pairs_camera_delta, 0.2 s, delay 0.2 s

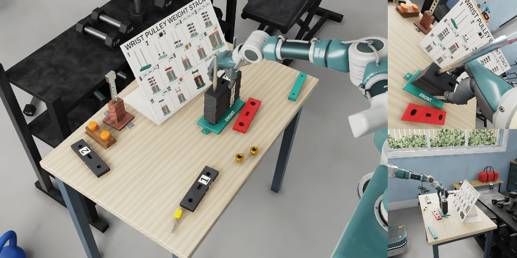R 94 -154 1416, 6 57 82, -84 -42 35, 40, tips 15 18 124, 24 73 125, 7 73 125, -10 42 56, -22 42 51. Base. Camera 1108, 0 -67 -75

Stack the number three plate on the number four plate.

position x=+0 y=-1 z=+0 rotation rx=+0.1 ry=+0.0 rz=-0.1 grip=-12 thumb thumb_x=+0 thumb_y=-1 thumb_z=+0 middle middle_x=+0 middle_y=+0 middle_z=+0 ring ring_x=+0 ring_y=+0 ring_z=+0 little little_x=+0 little_y=+0 little_z=+0 | base forward=+0 left=+0 turn_left=+0.0
